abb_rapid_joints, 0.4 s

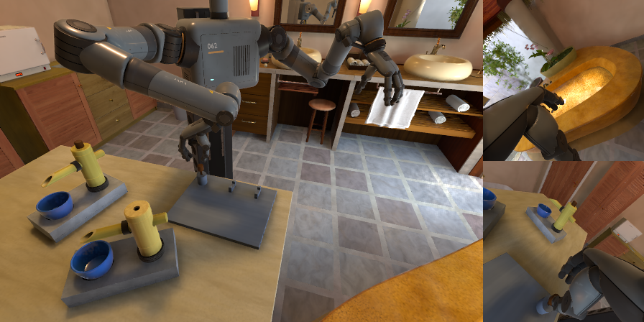R joints 81 73 -95 120 -84 102 14, 332 -235 134, 0 0 -100, -67 -75 0, 33, tips 17 22 123, 26 72 124, 6 71 124, -13 40 66. L joints 11 54 11 132 52 -99 31, 501 342 288, 0 0 -100, -100 0 0, 96, tips 17 13 122, 29 -106 123, 6 -107 125, -18 -107 121. Torso joints 685. Base. Camera 930 -416 553, -70 41 -58, 50 87 1
T_ROB_R: MoveAbsJ [80.6,73.2,-95.0,120.2,-84.3,101.8,13.8], vmax, fine, tool0;
T_ROB_R: g_MoveTo 33.1;
T_ROB_R: Set_thumb [16.6,21.9,123.1];
T_ROB_R: Set_index [25.8,71.6,124.5];
T_ROB_R: Set_middle [5.6,71.3,124.2];
T_ROB_R: Set_ring [-13.1,40.2,66.2];
T_ROB_L: MoveAbsJ [11.4,54.2,10.9,132.2,52.2,-98.6,30.5], vmax, fine, tool0;
T_ROB_L: g_MoveTo 96.0;
T_ROB_L: Set_thumb [16.8,12.6,122.0];
T_ROB_L: Set_index [29.1,-106.0,123.5];
T_ROB_L: Set_middle [5.6,-106.9,124.6];
T_ROB_L: Set_ring [-18.0,-107.0,121.0];
Set_torso [685.4];
Set_base [0.0,0.0,0.0];

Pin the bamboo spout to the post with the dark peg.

T_ROB_R: MoveAbsJ [80.9,70.0,-97.0,119.7,-85.1,100.5,14.9], vmax, fine, tool0;
T_ROB_R: g_MoveTo 32.9;
T_ROB_R: Set_thumb [16.7,21.7,123.1];
T_ROB_R: Set_index [25.4,71.1,124.4];
T_ROB_R: Set_middle [5.6,71.6,124.2];
T_ROB_R: Set_ring [-13.4,40.9,65.4];
T_ROB_L: MoveAbsJ [11.3,54.2,10.9,132.2,52.2,-98.6,30.5], vmax, fine, tool0;
